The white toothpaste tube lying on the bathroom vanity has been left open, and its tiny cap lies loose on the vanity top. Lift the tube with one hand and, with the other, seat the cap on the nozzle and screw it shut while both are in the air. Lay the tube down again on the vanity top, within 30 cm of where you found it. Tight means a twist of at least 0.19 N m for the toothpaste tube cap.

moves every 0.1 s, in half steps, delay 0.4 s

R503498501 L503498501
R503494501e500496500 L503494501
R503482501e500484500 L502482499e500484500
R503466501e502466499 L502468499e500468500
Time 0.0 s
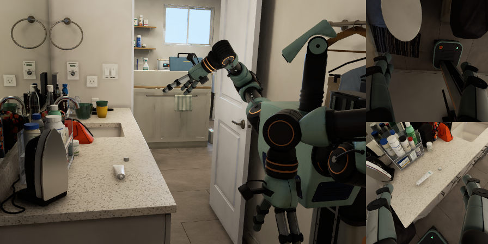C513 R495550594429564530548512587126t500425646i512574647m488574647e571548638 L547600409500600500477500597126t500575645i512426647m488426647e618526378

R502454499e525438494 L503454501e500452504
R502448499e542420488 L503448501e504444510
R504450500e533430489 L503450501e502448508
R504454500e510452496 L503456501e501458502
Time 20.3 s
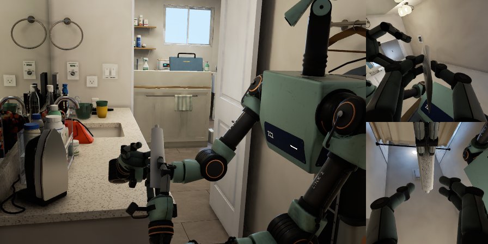C513 R476579492546447429589529536045t500468645i512531647m488531647e527608551 L486581468491424565540438433006t500512645i512489647m488490646e569617445

R484526547516516530500
R484524547516514533500
R486522546516512533500
R486522546516512533500 L503500501499500498500
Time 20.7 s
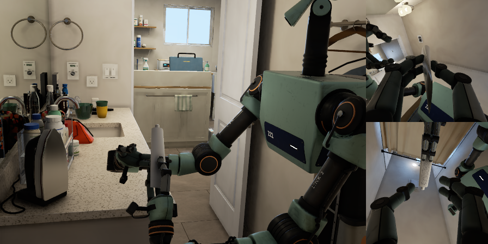C513 R472585501546463419586543528045t500468645i512531647m488531647e525607559 L486581468491424565540438433006t500512645i512489647m488490646e569617445

R486522549517512532500 L501502502499502498500
R484520550517510532500 L499504503499502498500
R483518553518508533500 L498506504498502497500
R485518552517506532500 L498510504497502495500i500527485
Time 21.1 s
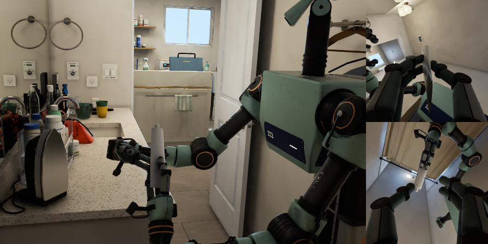C513 R467593512542487410574562526045t500468645i512531647m488531647e522604571 L486581468491425565540437433006t500512645i512489647m488490646e569617445

R483518553518506533500 L499510503497502495500
R484516554518506533500 L498512504496502498500
R484514557518504533500 L496514505495502496500
R482516558520502532500 L497514507495502496500
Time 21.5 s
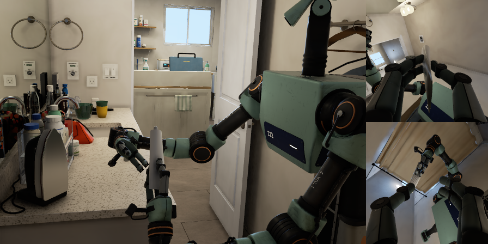C513 R463598524537508407559575530045t500468645i512531647m488531647e521601580 L485584469490426567537435434006t500512645i512489647m488490646e569617445

R483516560520502532500 L497516507496502493500
R482514563522500531500 L497516507494504494500
R483512564522500531500 L497516507494504494500
R482512565522498531500 L494516506494502494500
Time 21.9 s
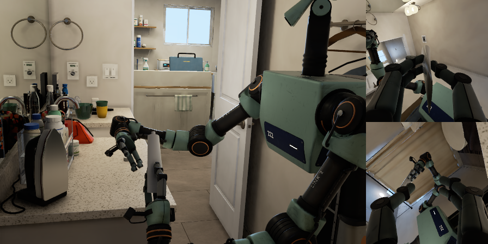C513 R458603536529530409540582540045t500468645i512531647m488531647e520596588 L484587470488429569534432435006t500512645i512489647m488490646e568617444

R484512566523496530500 L494518506494502494500
R482510570523496530500 L494518506496504493500
R483510572525494529500 L497516507496504493500
R484510573524492527500 L497516507493502493500
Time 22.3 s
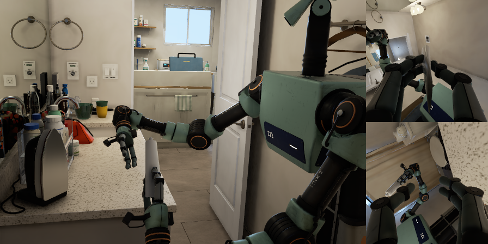C513 R454607551520549415520582553045t500468645i512531647m488531647e520592595 L482591472487432572529428438006t500512645i512489647m488490646e567616444

R483510576526492526500 L496516505493502493500
R483512576526492526500 L496518505494504494500
R483512579527490525500 L496518505494504494500
R484512580529488524500 L497516507494502494500
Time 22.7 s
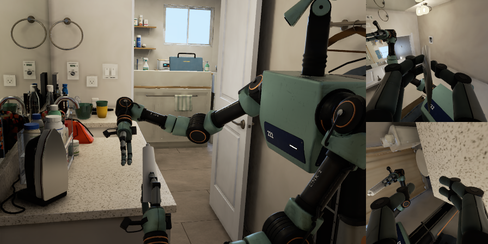C513 R449610565512565425503575566045t500468645i512531647m488531647e520589600 L481595473485435575524424439006t500512645i512489647m488490646e566616444

R487512581528486523500 L497516507496502493500
R489514585530486522500 L497516507496502493500
R489516585530484519500 L497516507494502494500
R492516582529482517500 L498514504494504494500
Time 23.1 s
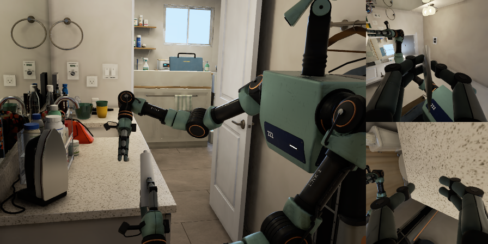C513 R444614585502581442482558580045t500468645i512531647m488531647e520583605 L479600475484440579519420443006t500512645i512489647m488490646e565615443

R494516581531482516500 L498512504496504493500
R497516582532482513500 L498512504497502495500
R500516580531480512500 L499510503495502496500
R501516582531478509500 L499510503495502496500
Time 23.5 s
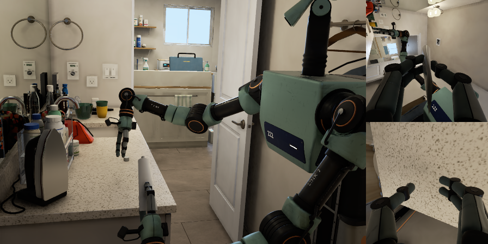C513 R441618605495592460464536586045t500468645i512531647m488531647e520579608 L478604477483444581513417446006t500512645i512489647m488490646e563615443

R503518578532478506500 L499508503
R505516572531478504500 L499506503498500497500
R507516569530478503500 L501506502498502497500
R506512560526480500500 L501506502498502497500
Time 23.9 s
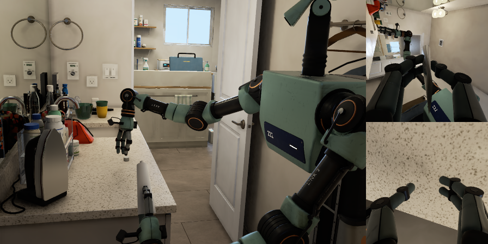C513 R440622624491598481449512585045t500468645i512531647m488531647e520577609 L477607478482448583509415449006t500512645i512489647m488490646e563614442

R507508542519486500500 L501504502
R506502525512490500500 L503502501499500498500
Lt500469481i500528484
R502496499503500501500 L503498498
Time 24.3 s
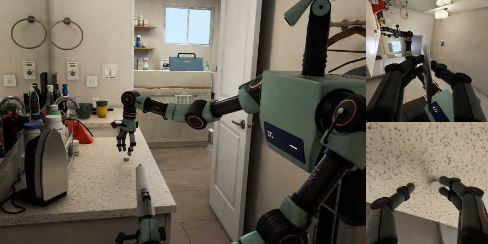C513 R440627640491600500435494576045t500468645i512531647m488531647e520576610 L476609479481450584506414450006t500512645i512489647m488490646e562614442

hold
R503498498
hold
hold
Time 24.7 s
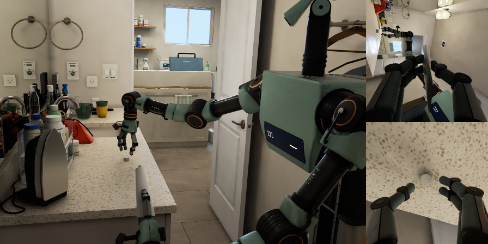C513 R441627643491599505432490573045t500468645i512531647m488531647e520576610 L476610479481450585506413450006t500512645i512490647m488490646e562614442

R505496497
hold
hold
hold
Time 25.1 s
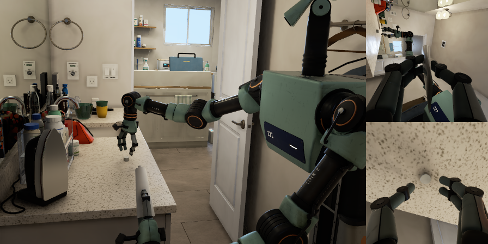C513 R441627643491599506432490573045t500468645i512531647m488531647e520576610 L476610479481450585506413450006t500512645i512490647m488490646e562614442

R503512498t500501500i500499500m500499500
R504526495t500506499i500495499m500495499
R504530495t500502500i500498500m500499500
R502524496t500507499i500494499m500495499
R503520498t500500501i500499500m500499500
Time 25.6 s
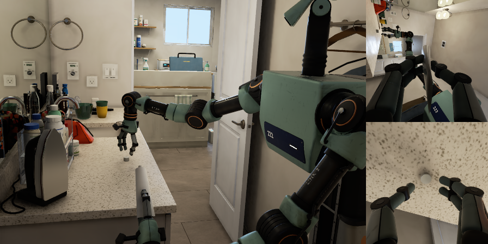C513 R441628643491599506432490573045t500468645i512531647m488531647e520576610 L476610479481450585506413450006t500512645i512490647m488490646e562614442

R503514498t500504499i500497499m500496499
R505506497t500498501i500501501m500500501
R505500497
hold
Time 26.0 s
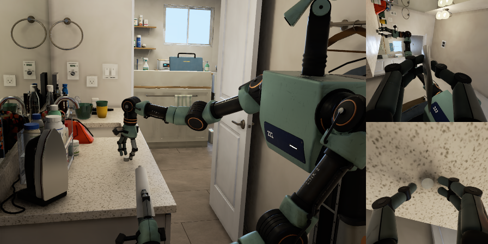C513 R441634642491599505432490573036t500473645i512526646m488527646e520578609 L476610479481450585506413450006t500512645i512490647m488490646e562614442

Rt500497501
Rt500503501i500495500m500496500
Rt500504501i500494500m500495500
Rt500505500i500494500m500494500
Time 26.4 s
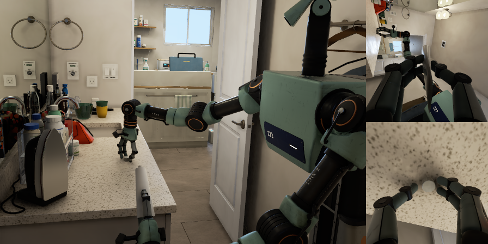C513 R441636642491599506432490573036t500474645i512527647m488527647e520578608 L476610479481450585506413450006t500512645i512490647m488490646e562614442

Rt500506500i500494500m500495500
Rt500506500i500494500m500495500
Rt500506500i500494500m500494500
Rt500506500i500494500m500494500
Rt500501500i500499500m500494500
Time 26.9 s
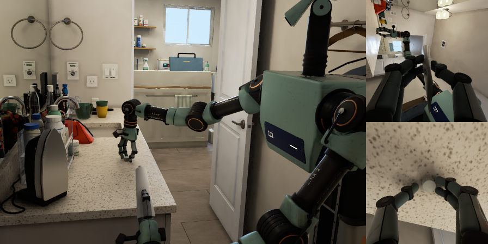C513 R441636642491599505432490573027t500477646i512521647m488522647e520578608 L476610479481450585506413450006t500512645i512490647m488490646e562614442

Rt500503499i500497499m500499500
Rt500508497i500494497m500496498
Rt500513495i500490496m500493497
Rt500516494i500488496m500490496
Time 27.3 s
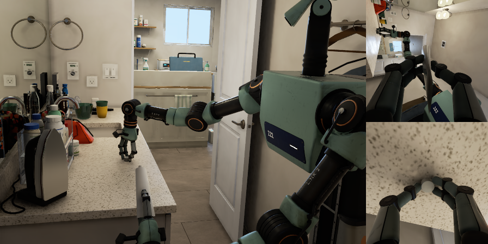C513 R441636642491599505432490573018t500482647i512517648m488516647e520578608 L476610479481450585506413450006t500512645i512490647m488490646e562614442

Rt500515494
hold
Ri500488496
Rt500513495
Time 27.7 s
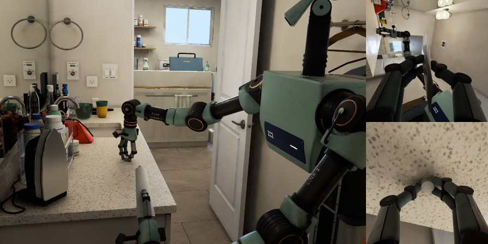C513 R441636642491599505432490573016t500483646i512516647m488515647e520578608 L476610479481450585506413450006t500512645i512490647m488490646e562614442

hold
R502494499
R502470496
R502444487498496501500
R497436457490488504500
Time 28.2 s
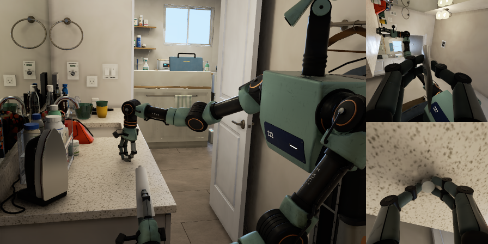C513 R441636642491599505432490573015t500483646i512517647m488515646e520578608 L476610479481450585506413450006t500512645i512490647m488490646e562614442

R494442422483480503500
R494456403479476504500
R493468394476472503500
R497474392476470503500
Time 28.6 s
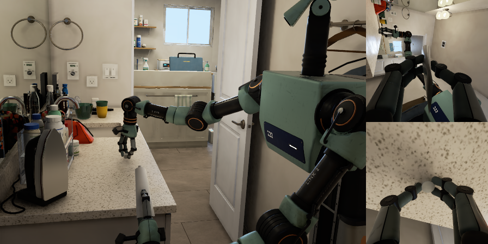C513 R440629640491599504431491571015t500483646i512517647m488515646e521577610 L476610479481450585506413450006t500512645i512490647m488490646e562614442

R503474390477470505500
R509474393476470507500
R512476394476470507500
R515474395476470507500
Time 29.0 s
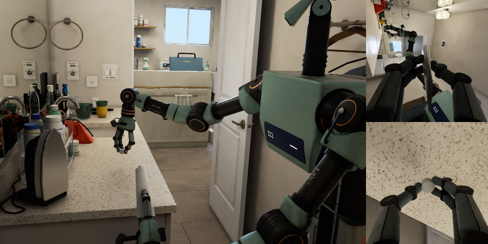C513 R438620619489598486418499558015t500483646i512517647m488515646e521580608 L476610479481450585506413450006t500512645i512490647m488490646e562614442

R518474392476470507500
R523472392476470507500
R524472398476472507500
R527472399476472507500
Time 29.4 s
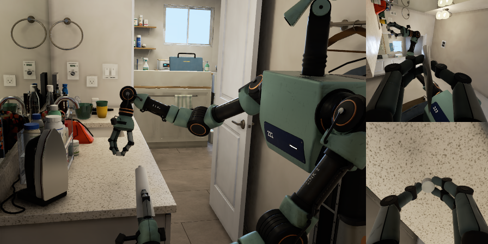C513 R440615595489594468407502538015t500483646i512517647m488515646e522584606 L476610479481450585506413450006t500512645i512490647m488490646e562614442

R530470397477472509500
R533468397476474510500
R535468401476476510500
R537468404477476509500
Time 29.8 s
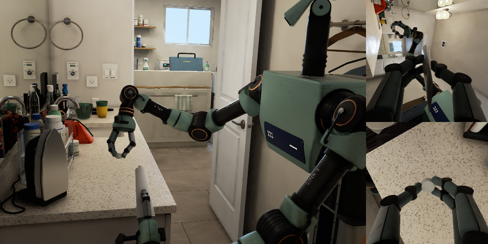C513 R444609572493587450401501516015t500483646i512517647m488515646e523589602 L476610479481450585506413450006t500512645i512490647m488490646e562614442

R541468402475474509500
R543468403475474509500
R547468408475476509500
R549464408473476510500
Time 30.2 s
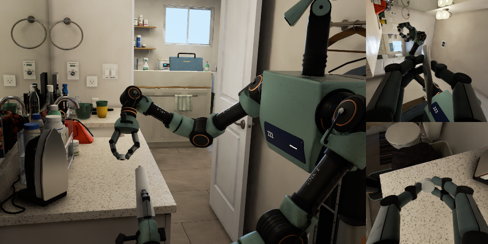C513 R451603550498577436400495497015t500483646i512517647m488515646e523594596 L476610479481450585506413450006t500512645i512490647m488490646e562614442

R547464417475478509500
R542470432479482508500
R532478452484486505500
R518486475
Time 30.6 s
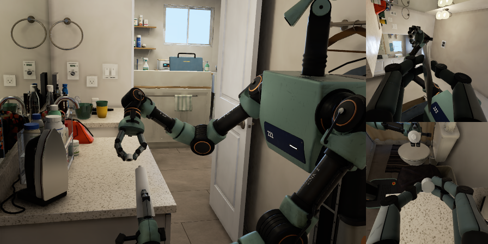C513 R461596529507563423403486480015t500483646i512517647m488515646e524600588 L476610479481450585506413450006t500512645i512490647m488490646e562614442

hold
R503498501498500501500
hold
hold
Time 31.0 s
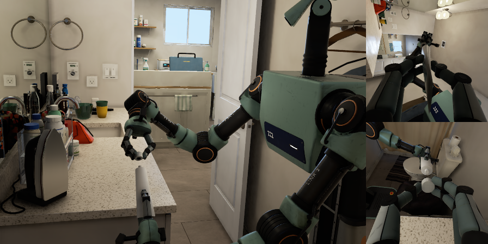C513 R469590515514553416407478470015t500483646i512517647m488515646e525603581 L476610479481450585506413450006t500512645i512490647m488490646e562614442

R506506482500502500500
R506514468
R508516464499504498500
R507514470
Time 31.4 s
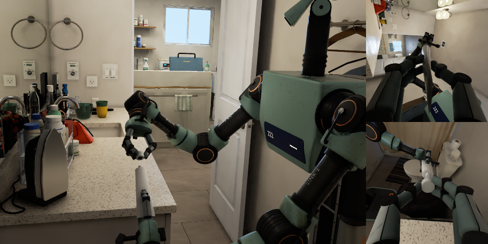C513 R469590515514552416407477471015t500483646i512517647m488515646e525603582 L476610479481450585506413450006t500512645i512490647m488490646e562614442

R506510480
R505504490
R505502492
R503502493
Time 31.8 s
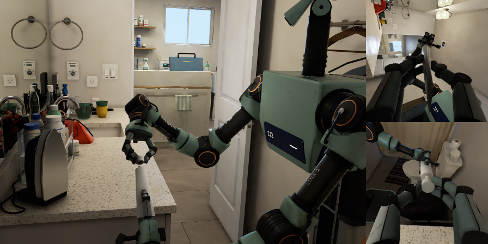C513 R470593509513551415406478473015t500483646i512517647m488515646e527607575 L476610479481450585506413450006t500512645i512490647m488490646e562614442

R503502493
R505502492
R505502492 Lt500470482i500529483
R505502492
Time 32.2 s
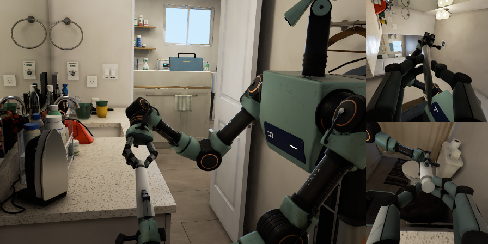C513 R470594507513551415406478473015t500483646i512517647m488515646e528608573 L476610479481450585506413450006t500512645i512490647m488490646e562614442

hold
R504502495
hold
hold
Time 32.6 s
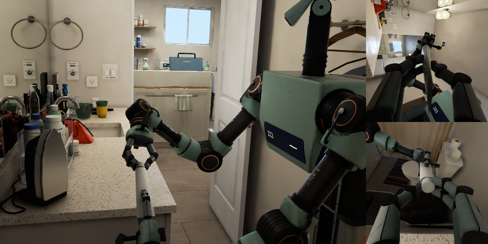C513 R470595505513551415406478473015t500483646i512516647m488515646e528608572 L476610479481450585506413450006t500512645i512490647m488490646e562614442

hold
R505500497503506489500t500521490i500481492m500485493
R504500495506516475500t500531482i500473487m500476488
R502498496509524461500t500532481i500472486m500476488
R502498496512530450500
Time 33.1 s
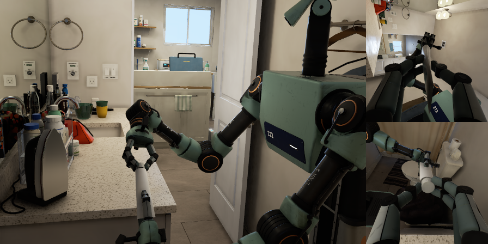C513 R470595505512551415406478473015t500483646i512516647m488515646e528608572 L476610478481450585506413450006t500512645i512490646m488490646e562614442

R502498496513538438500
R504498495516546427500
R504496495518552418500
R502496496519554413500
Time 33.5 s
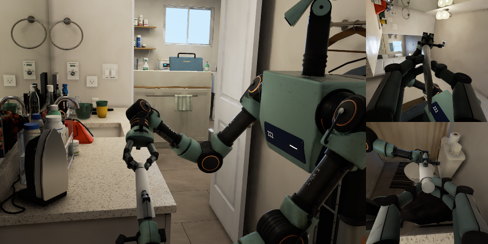C513 R471595505512553416401500485013t500485645i512516646m488514645e527608570 L476610478481450585506413450006t500512645i512490646m488490646e562614442

R501498494520554410500
R500498496520556410500
R500500496522556409500
R501500497520554410500
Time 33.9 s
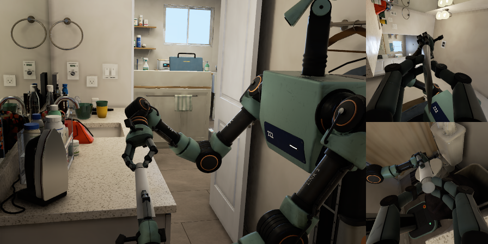C513 R471595504514556418418552522013t500485645i512516646m488514645e526607568 L476610478481450585506413450006t500512645i512490646m488490646e562614442

R501500497519556409500
R501500497520558410500
R501500497520556410500
R501500497519556409500
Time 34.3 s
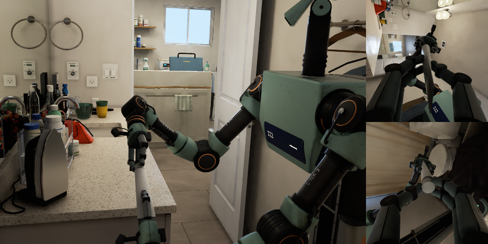C513 R470595504519557420481582555013t500485645i512516646m488514645e523605566 L476610478481450585505413450006t500512645i512490646m488490646e562614442

R502502499520556410500
R502502499519556413500
R502502499518556411500
R503502498519556409500
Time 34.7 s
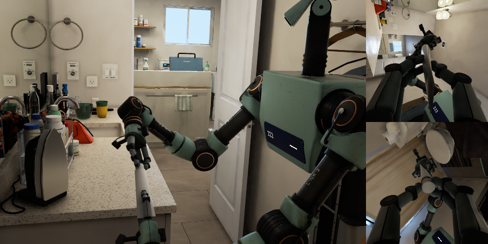C513 R470595504523555420549565559013t500485645i512516646m488514645e522605566 L476610478481450585505413450006t500512645i512490646m488490646e562614442

R503502498520556410500
R504502500520556410500
R504502500518552418500
R504502500515548422500
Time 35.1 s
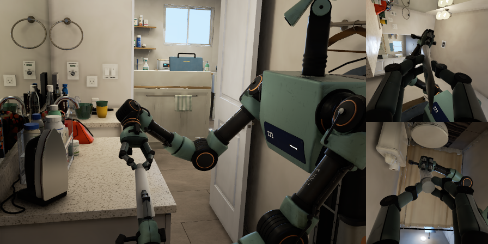C513 R469596504525551417596499528013t500485645i512516646m488514645e523605567 L476610478481450585505413450006t500512645i512490646m488490646e562614442

R504500500514542435500
R504500500513538440500
R503500498511532449500
R503500498509528454500
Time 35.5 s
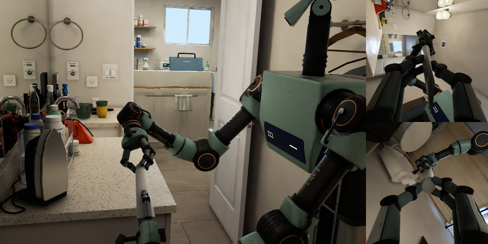C513 R470596504523548415579440487013t500485645i512516646m488514645e525606569 L476610478481450585505413450006t500512645i512490646m488490646e562614442

R503500498507524463500
R504500500508522467500
R504500500507520470500 Lm500524488
R503500498507518472500
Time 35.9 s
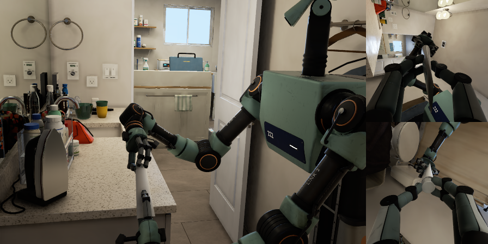C513 R470596504520546414541416464013t500485645i512516646m488514646e526607570 L476610479481450585505413450006t500512645i512489647m488491646e562614442

R503500498506516475500
R503500498505512478500
R503500498503510482500
R503498498503510486500
